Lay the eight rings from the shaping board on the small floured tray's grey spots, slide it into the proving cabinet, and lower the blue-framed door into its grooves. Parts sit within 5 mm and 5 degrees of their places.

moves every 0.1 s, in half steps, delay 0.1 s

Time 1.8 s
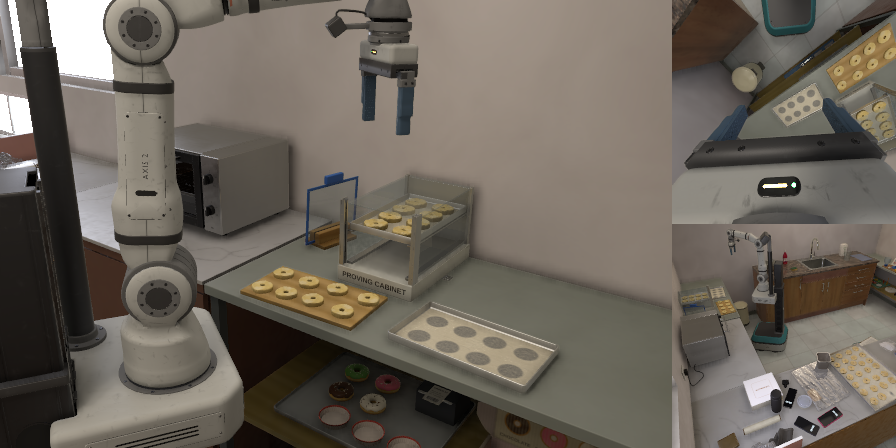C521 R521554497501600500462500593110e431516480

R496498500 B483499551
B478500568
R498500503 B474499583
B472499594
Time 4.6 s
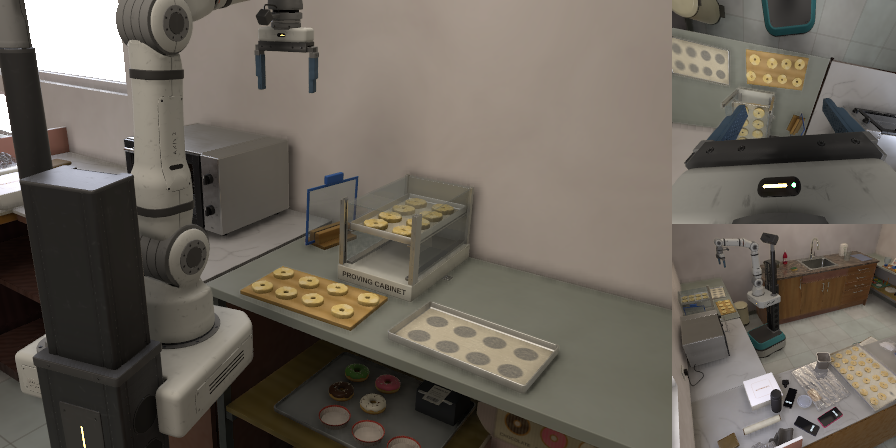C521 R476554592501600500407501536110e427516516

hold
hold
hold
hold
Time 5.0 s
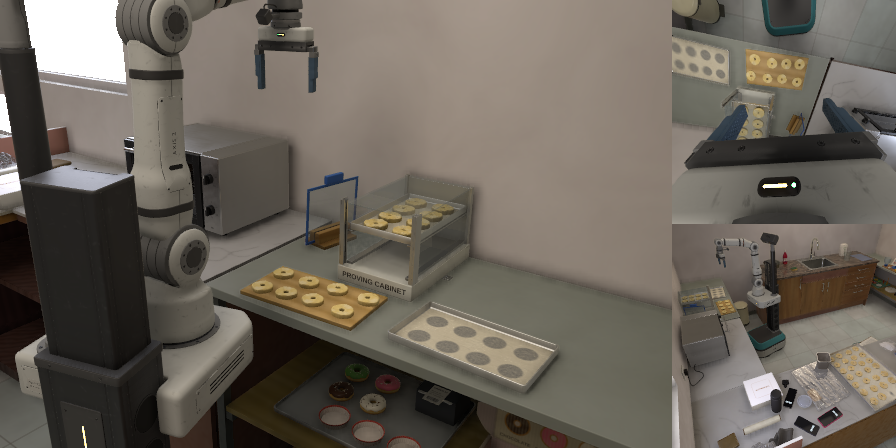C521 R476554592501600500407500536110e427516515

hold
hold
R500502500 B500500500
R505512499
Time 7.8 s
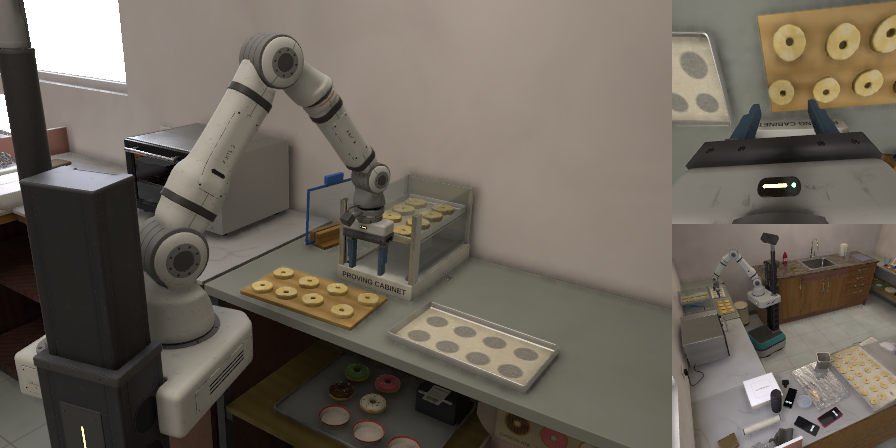C521 R524662586500600500416500555068e473535548

R503534499
R498516499
R500504500
hold
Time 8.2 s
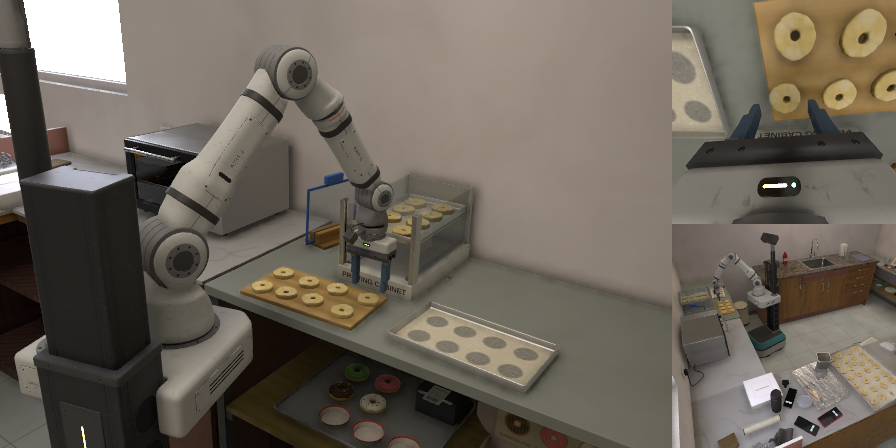C521 R526670586500600500417500556068e478540552

hold
R500508500
R499518502
R499530502
R499538502
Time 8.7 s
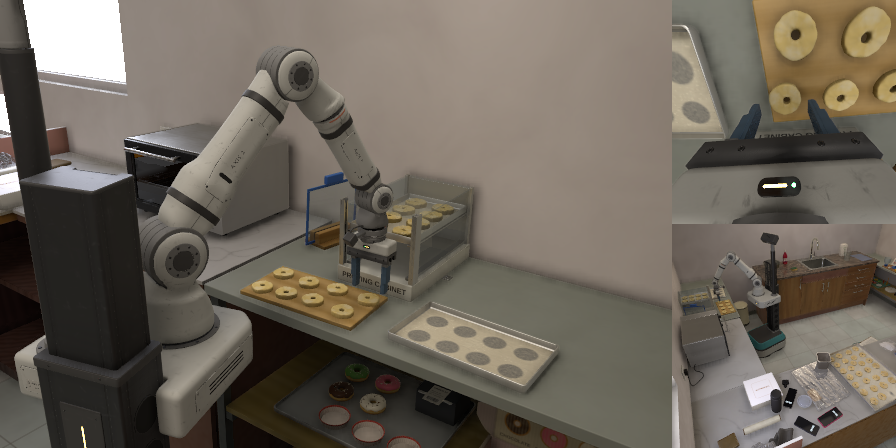C521 R526673586500600500417500556068e480542553

R499538502
R501532503
R502522501
R500514500
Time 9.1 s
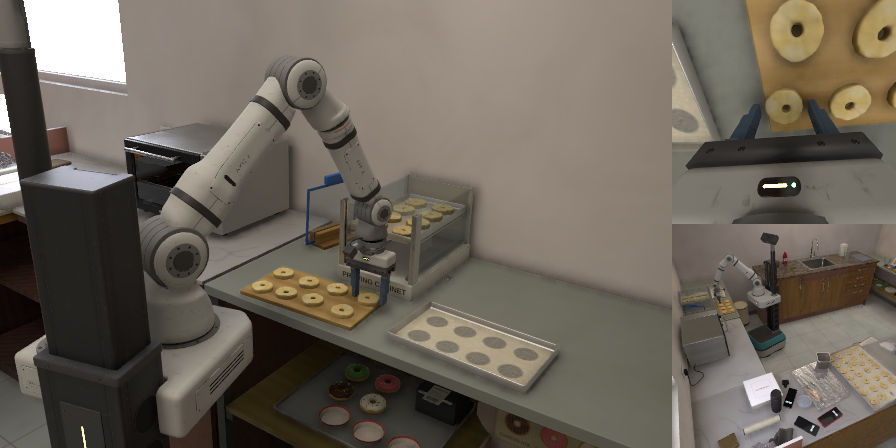C521 R526680586500600500417500556068e482545555

hold
hold
R500506500
R500502500
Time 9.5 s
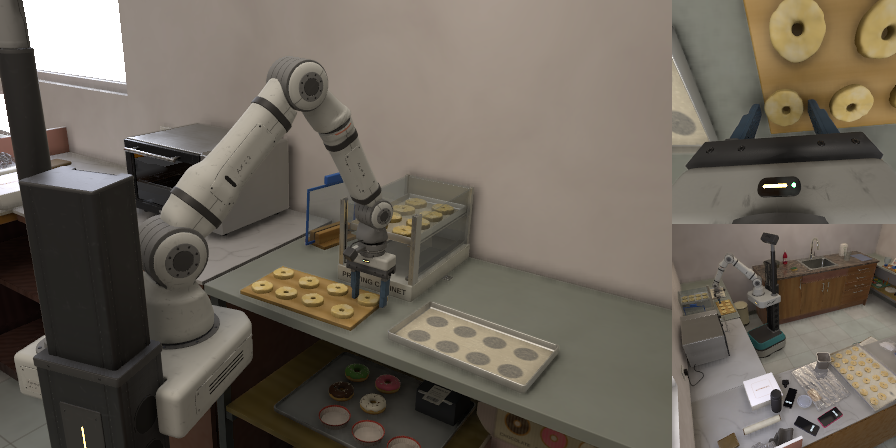C521 R526681586499600501417499556068e483546555

R500498500
R500494500
hold
hold
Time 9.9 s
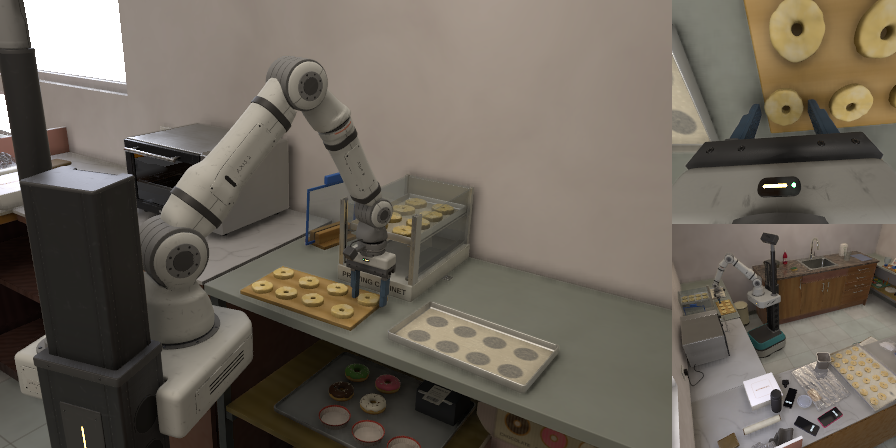C521 R526680586500600500417500556068e483545555

hold
R500498500500500500478
hold
hold
hold
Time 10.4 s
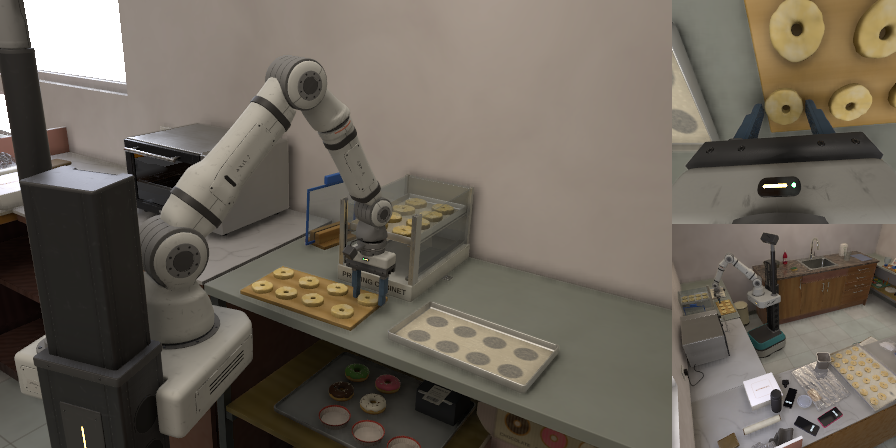C521 R526680586500600500417500556055e482545555

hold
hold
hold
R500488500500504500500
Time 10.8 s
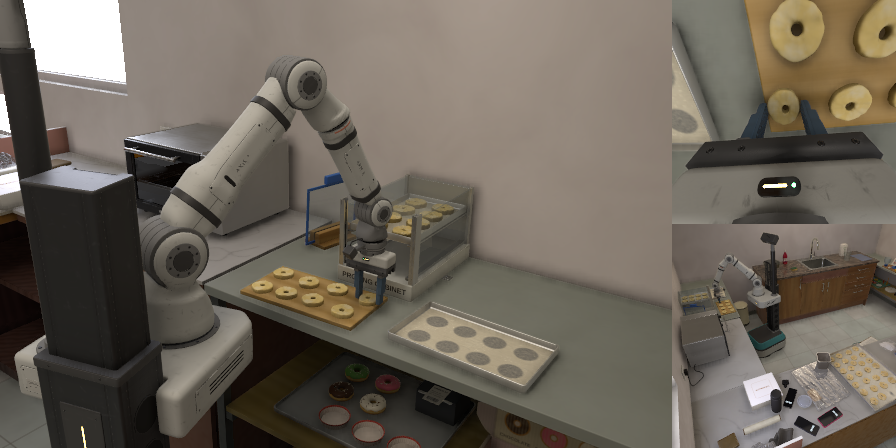C521 R526680586500600500417500556047e482545555

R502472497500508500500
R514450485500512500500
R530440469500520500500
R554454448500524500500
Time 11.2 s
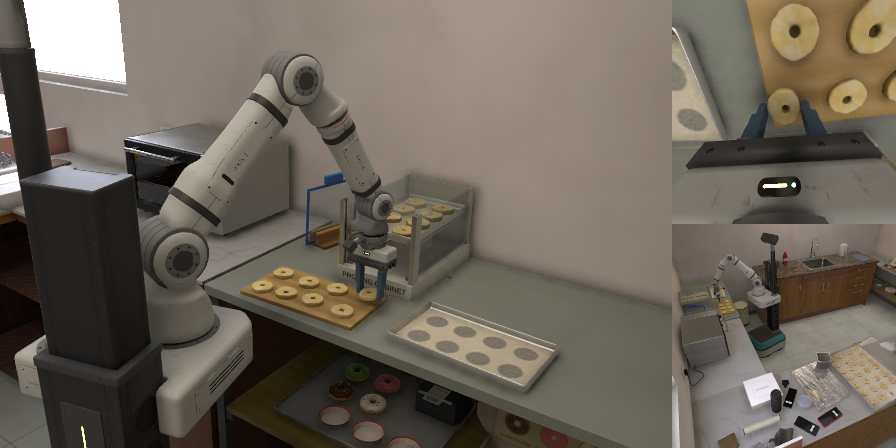C521 R527674585500600500420500561048e480542552

R572478433500524500500
R584494431500522500500
R588498433498522499500
R591500435498522499500
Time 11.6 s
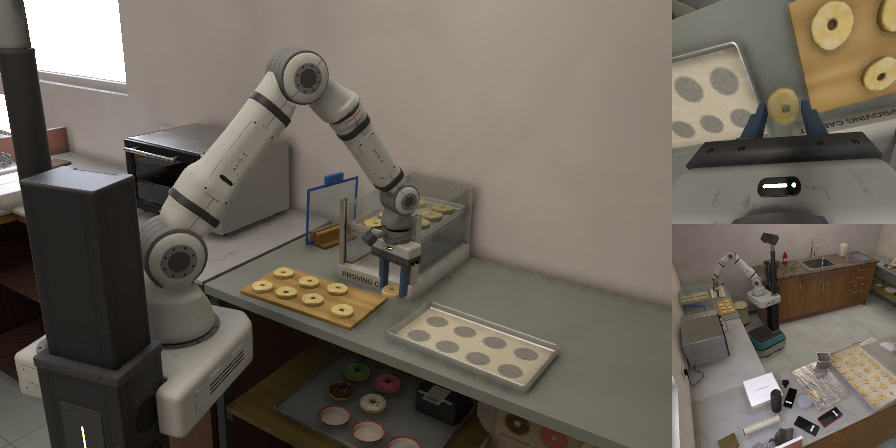C521 R541668572500600501432499574048e484541543

R594500439500522500500
R594502442500522500500
R594502442498520499500
R596500443499520497500
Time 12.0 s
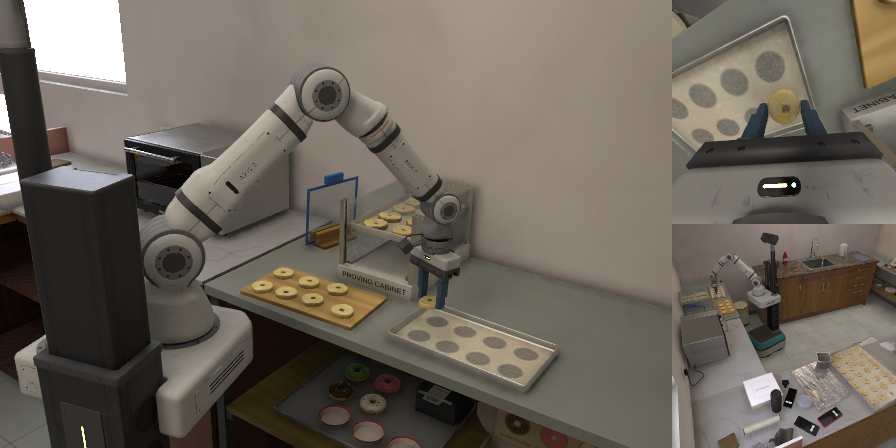C521 R561668558499600500446499584047e495548537

R595500444501522498500
R595500444500522500500
R597502445498522499500
R597502445498522499500
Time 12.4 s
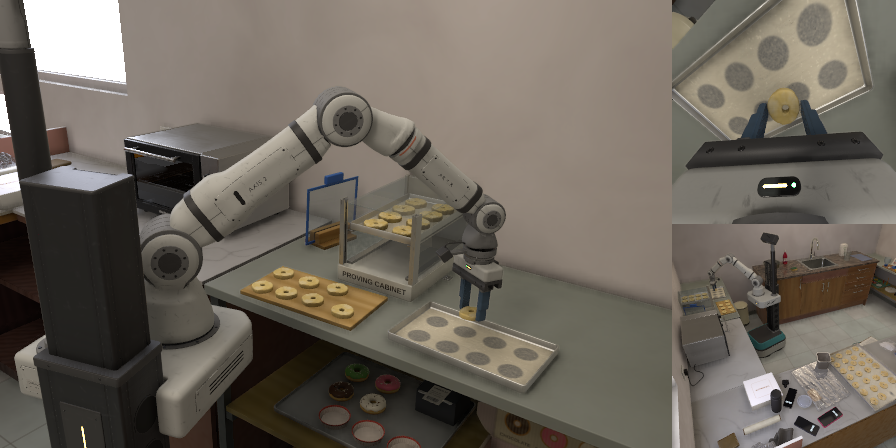C521 R582668546499600500460499592047e506558530

R594504446500522500500
R586516453501522498500
R572530461499520497500
R543534479499516497500
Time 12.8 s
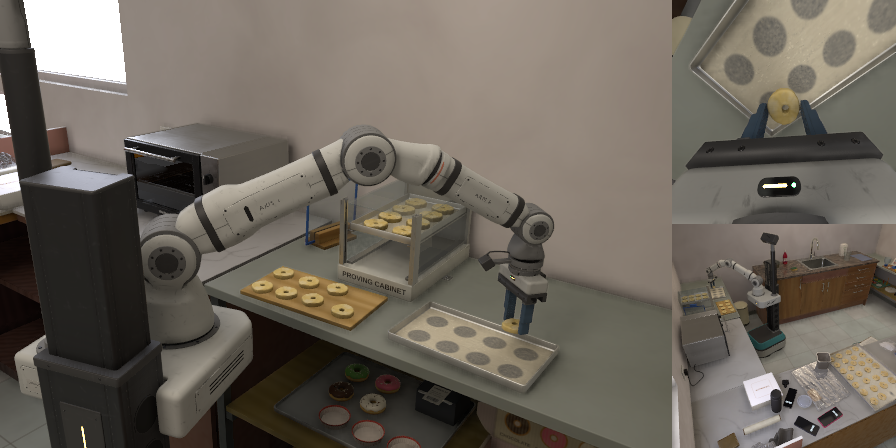C521 R602669534499600500476499597047e516576525

R517530491501510498500
R503516499
hold
R500500500498500499500
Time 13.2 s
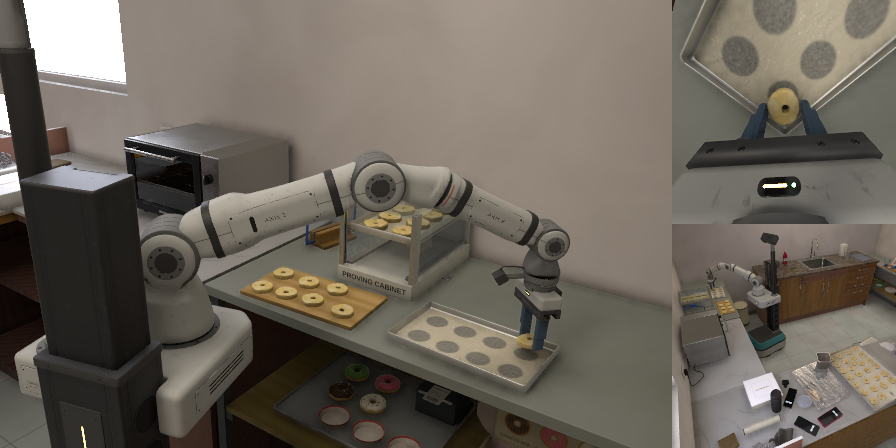C521 R607676531500600501484499599047e520585523

R500498500
hold
hold
R500506500
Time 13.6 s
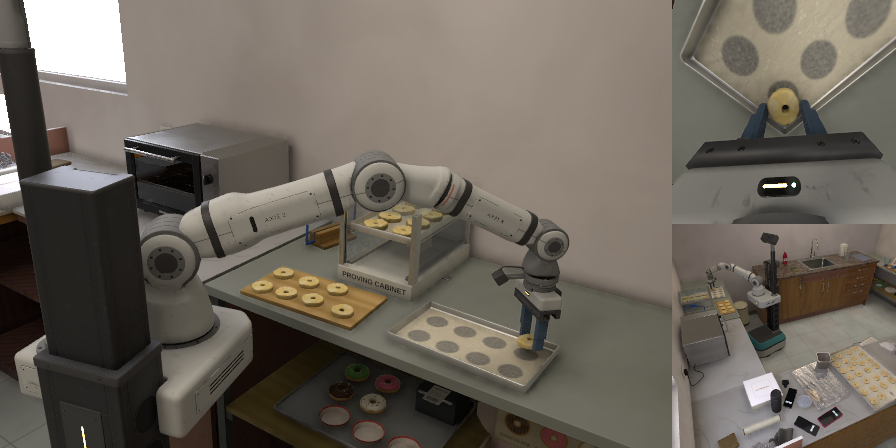C521 R607675531500600500484500599047e520585523

R498512499
R499520497
R498522496
R498520496
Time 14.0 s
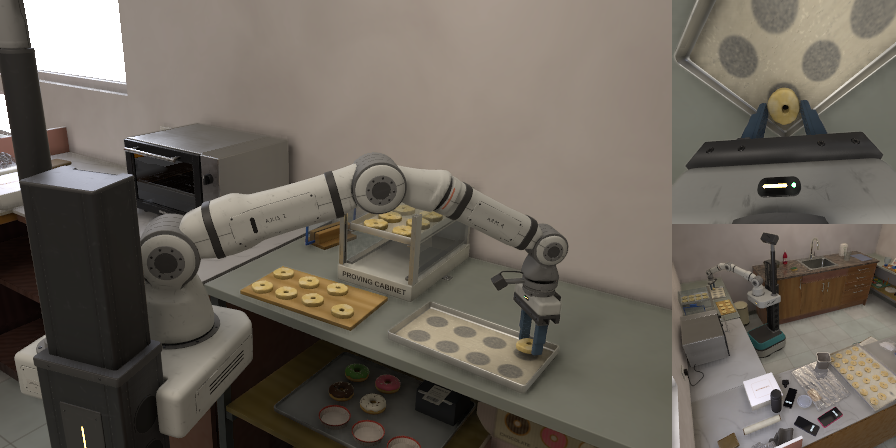C521 R607679531500600500484500599047e521586523

R499516497502500501515
hold
hold
hold
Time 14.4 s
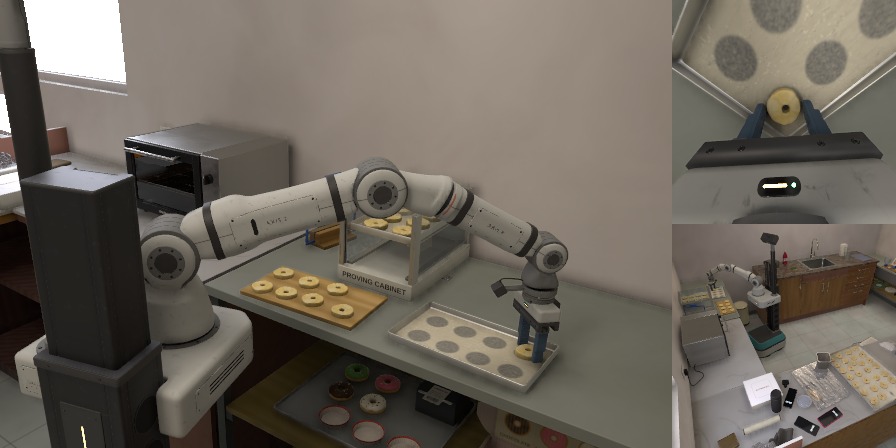C521 R607682530500600501484499599059e521588523

hold
R500488500
R497474501
R483452506500498500500
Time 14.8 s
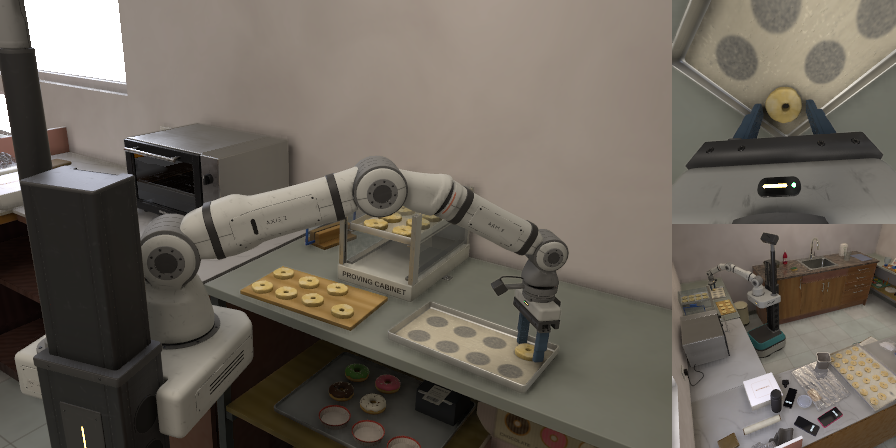C521 R607679530500600501484499599062e521586523

R464440514499496502500
R438448526500496500500
R414470536500496500500
R403486539500496500500
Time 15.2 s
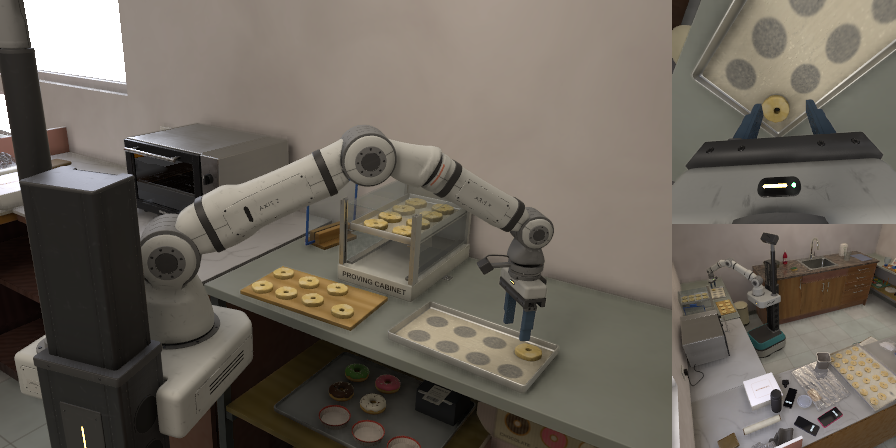C521 R597669534500600501481500598062e515573524

R400494541499496502500
R400496541499496502500
R400496541500496500500
R401496539500496500500
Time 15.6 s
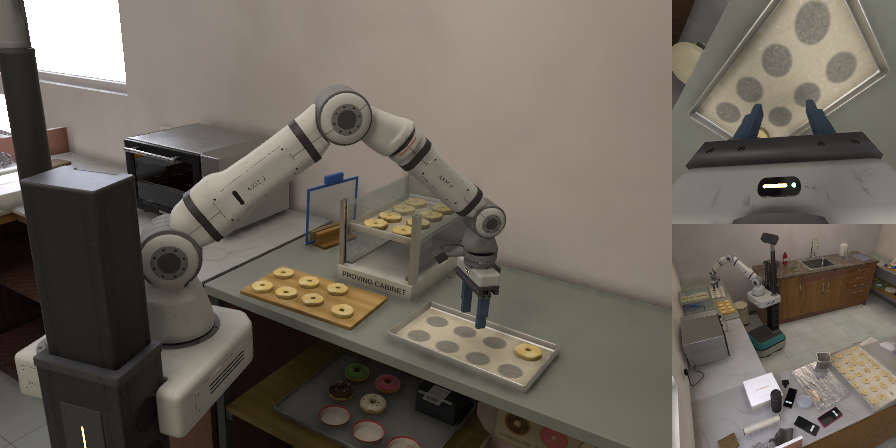C521 R576668543500600500478500598062e504556529

R400496541501496503503
R401496542501496503500
R401496539500496500500
R401496539500496500500
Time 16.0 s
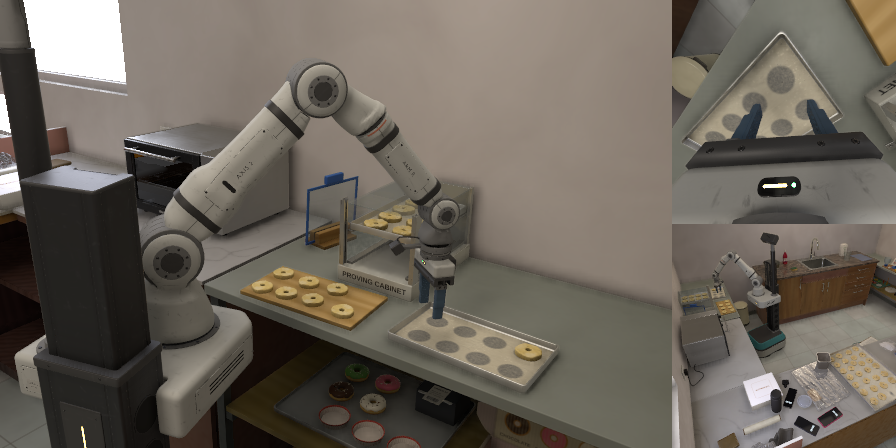C521 R554667553500600500475500597065e492544533

R400496541499496502500
R401496542501496503500
R402496540502496501500
R401498539500496500500
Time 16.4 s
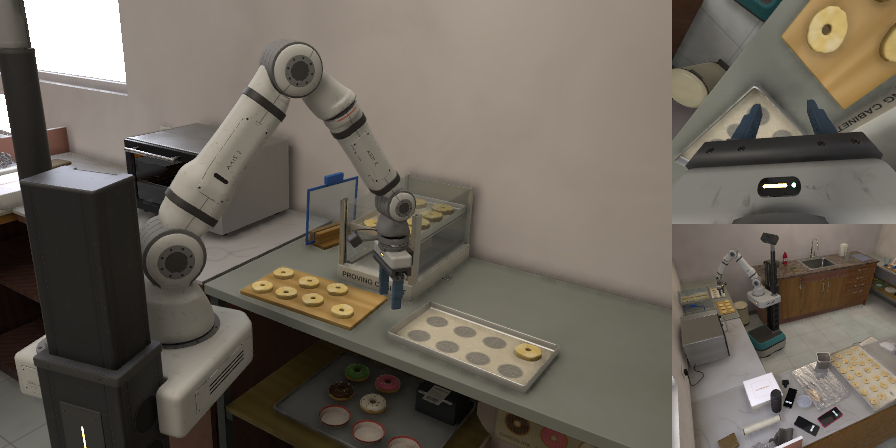C521 R530667563500600500472500596065e478535539

R403502539499496502500
R414514536501496503500
R433528528502496501500
R460532516
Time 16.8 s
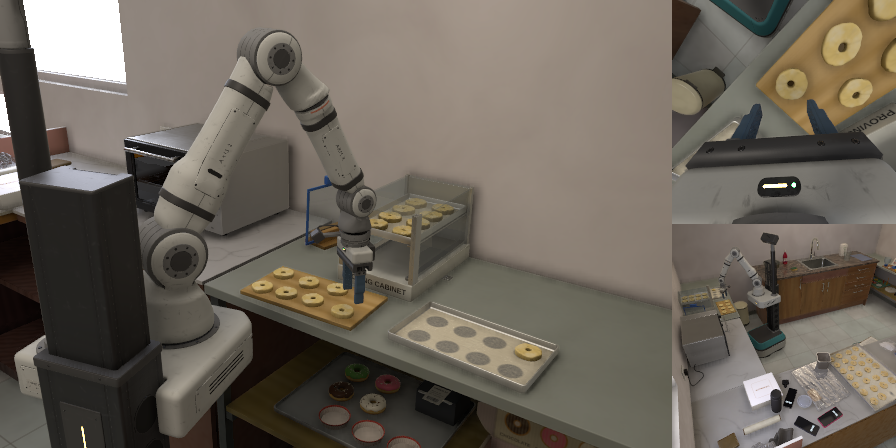C521 R513669570500600500469500595065e471532542

R484528507
R497516501
hold
hold
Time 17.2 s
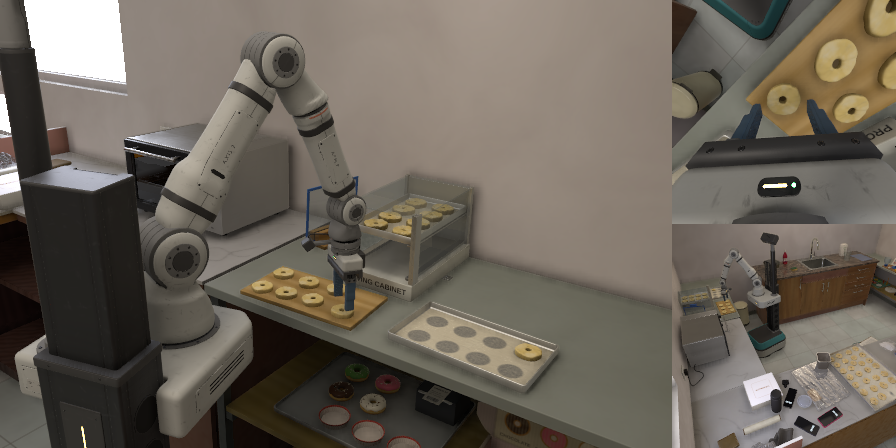C521 R509674571500600500469500595065e472534546

R494510499
R492524498
R494530499
R498526499
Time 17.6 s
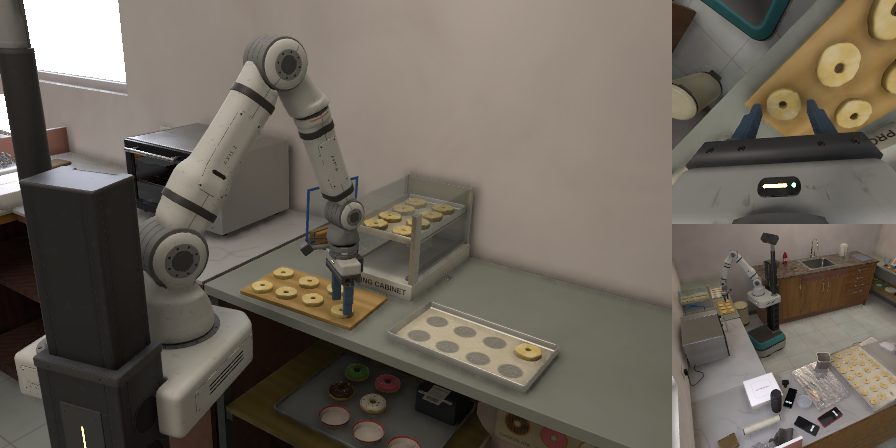C521 R508678571500600500469500595065e474536548

R498516499
hold
hold
R500498500498498499481
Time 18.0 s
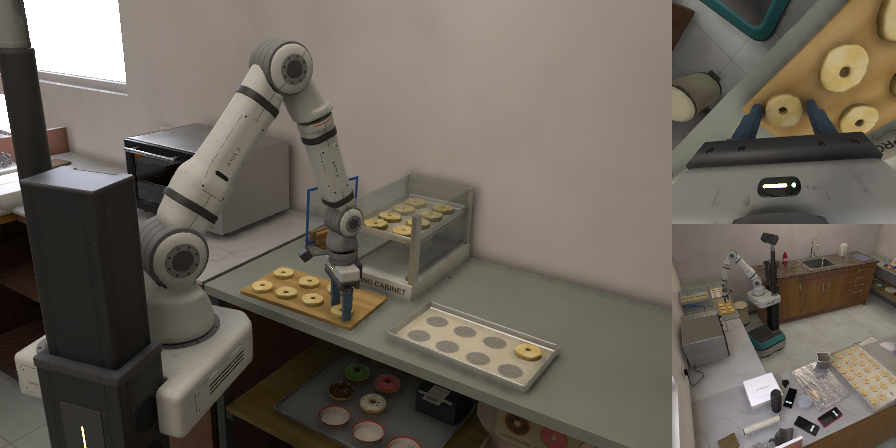C521 R508680571500600500469500595065e475537549

hold
R500500500500500500500
hold
hold
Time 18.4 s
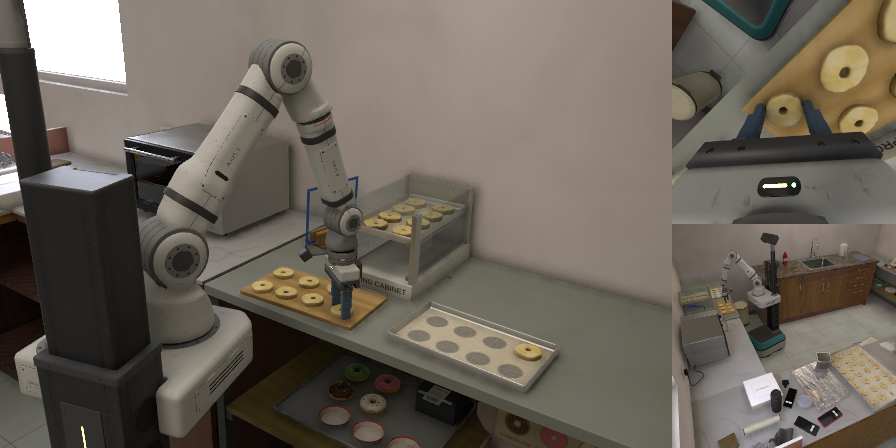C521 R508680571500600500468500595051e475537549

hold
R500498500
R500488500
R503474499500502500500
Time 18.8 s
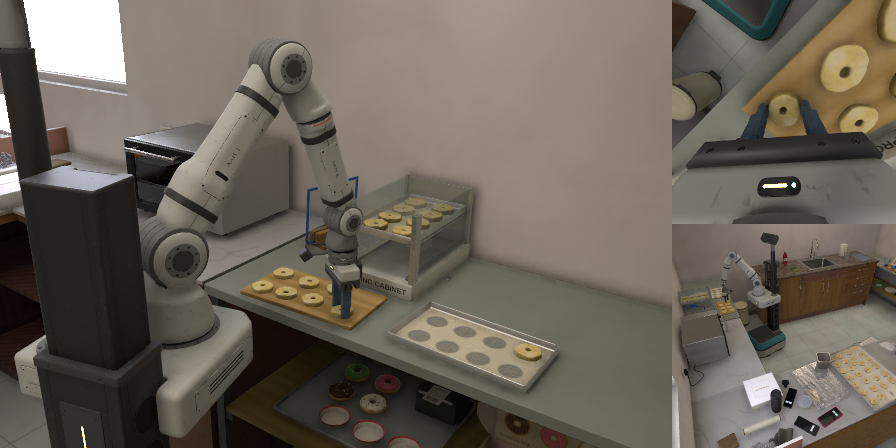C521 R508679571500600500468500595047e475536548

R514454492
R529442482500504500500
R552454466500506500500
R573476450
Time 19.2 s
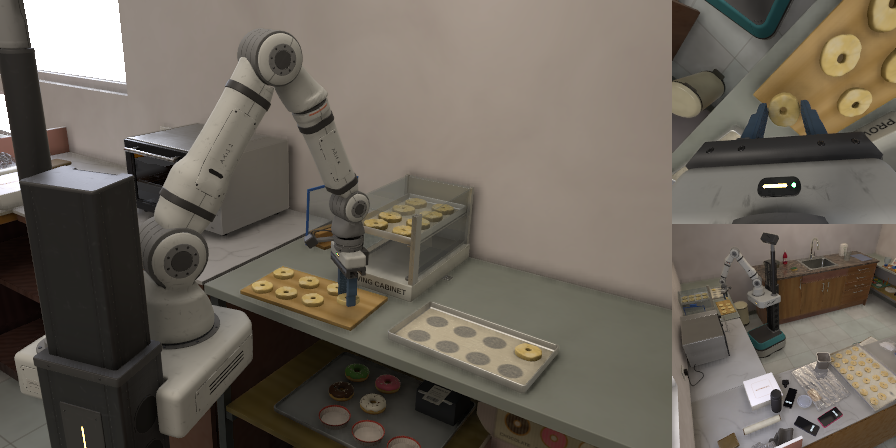C521 R514669567500600500471500596047e471532541

R586492444500504500500
R589498443500506500500
R587500442
R587502442500504500500
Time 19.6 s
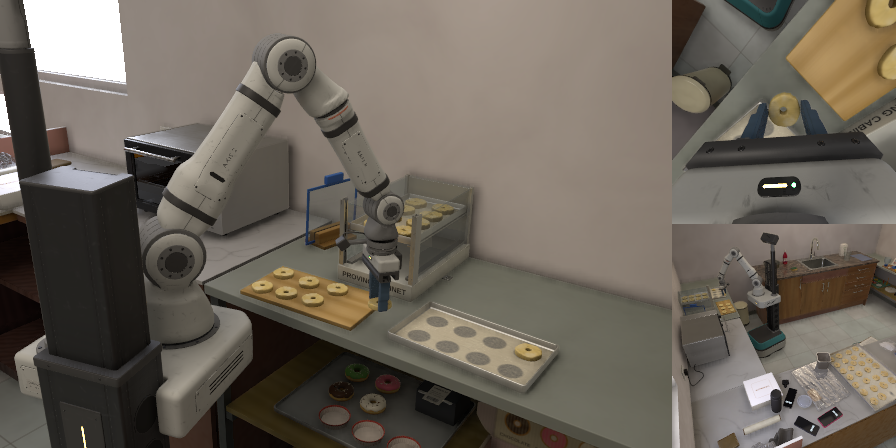C521 R533667554500600500474500597047e480535534

R587502442500504500500
R589502443498504499500
R587502442498504499500
R586502444498506499500
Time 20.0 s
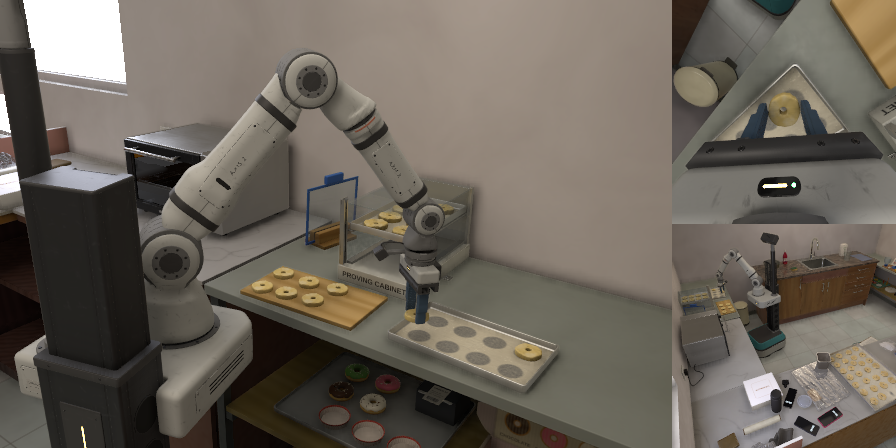C521 R550668543499600500477500597047e488540530

R586502444
R588502445501504498500
R589502443501504498500
R587500442500504500500
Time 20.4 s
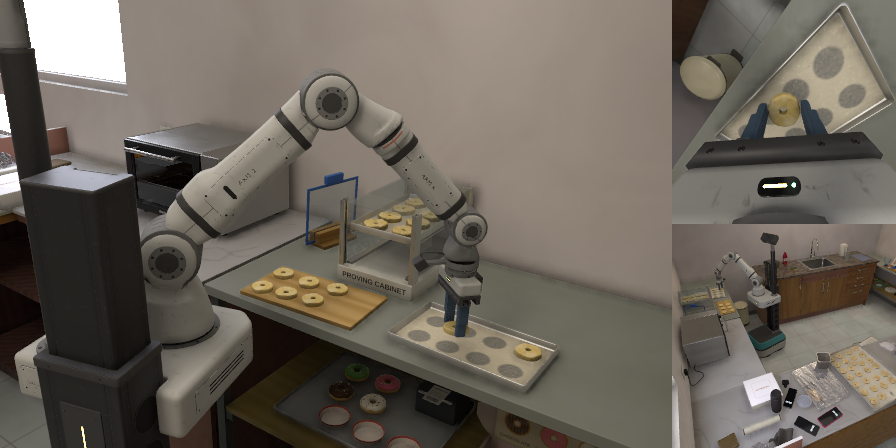C521 R569668531500600500480500598047e498548523

R587502442498506499500
R584506443
R572520452500504500500
R559532463500504500500
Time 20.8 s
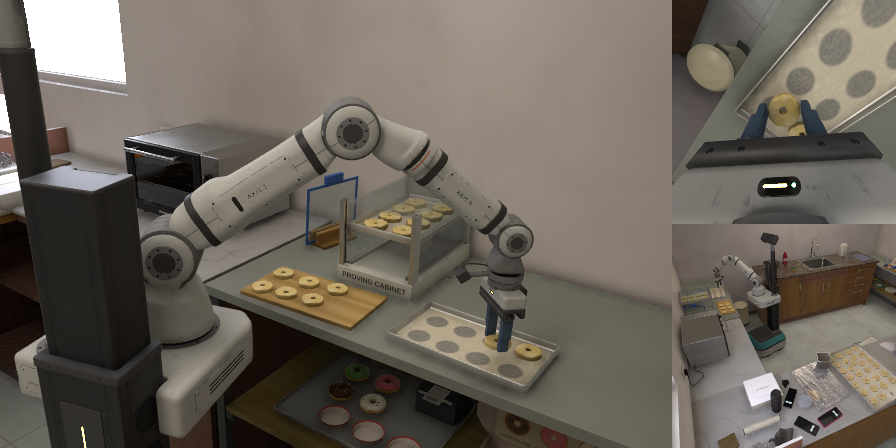C521 R589670517499600500484500599047e510563516

R535534479499504497500
R512528491
R501514498
hold
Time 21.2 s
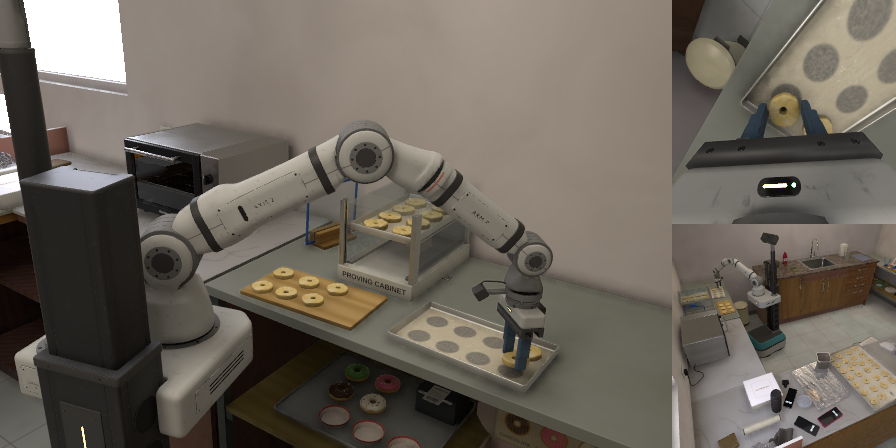C521 R593676514500600500486500599047e514569514

hold
hold
R499510502
R497520501
R497526501
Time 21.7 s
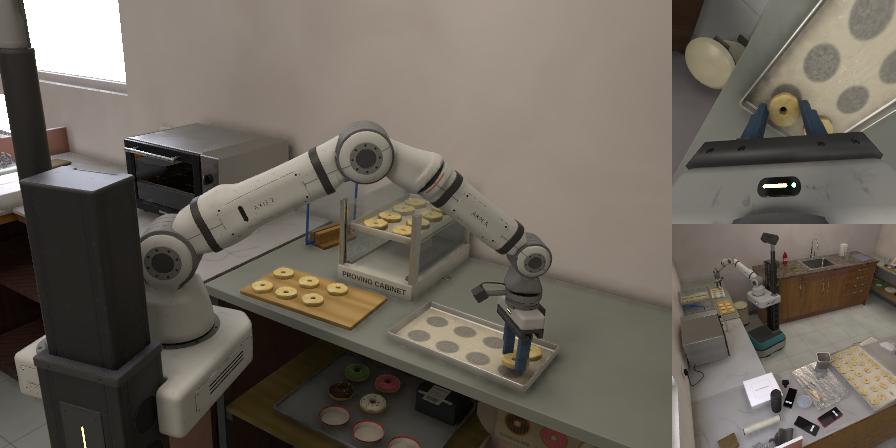C521 R593677514500600500486500599047e514569514

R497524501502500501515
R498514499
hold
hold
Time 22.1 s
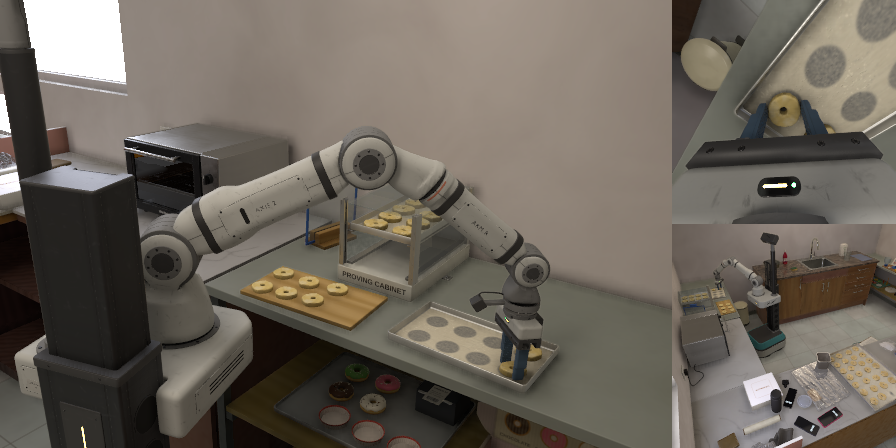C521 R593682514500600500486500599057e515572514

hold
hold
R500498500
R500486500
R498472503500496500500
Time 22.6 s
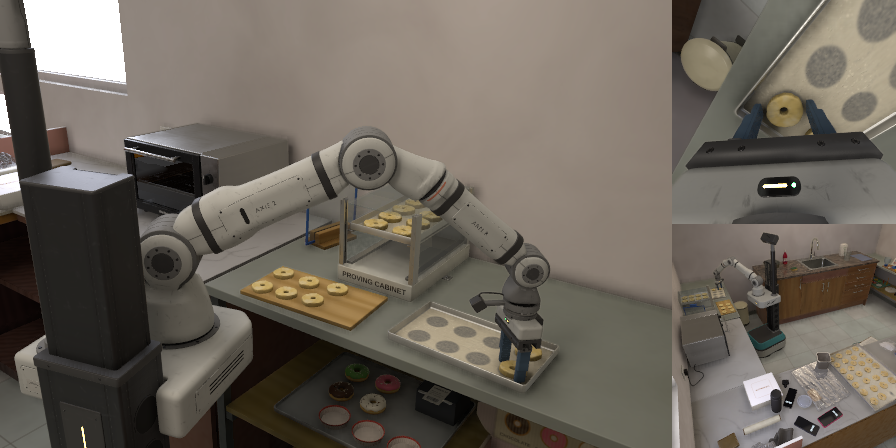C521 R593681514500600500486500599062e515572514

R486450513500492500500
R470438527500490500500
R448450549500488500500
R431474566500488500500
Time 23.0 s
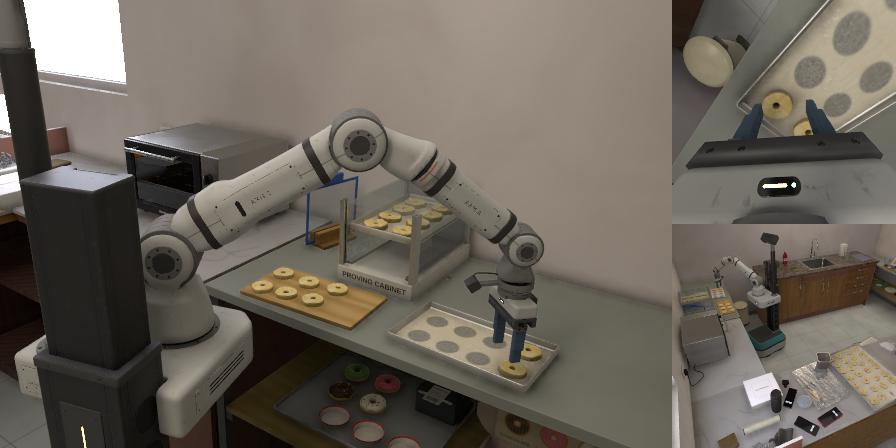C521 R587670520500600500479500598062e509560517

R423490576499488502500
R421494576499488502500
R421496576500488500500
R421496576500488500500
